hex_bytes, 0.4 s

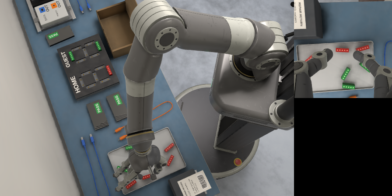R 2 1232 97, 10 92 -37, -95 -3 -31, 44, tips 0 -34 176, 30 124 157, 0 33 178, -30 119 162. Camera 1365, 0 95 31, 100 0 0

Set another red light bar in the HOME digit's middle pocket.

7057E7A67800800800A1C800800800800800800800800800800800800
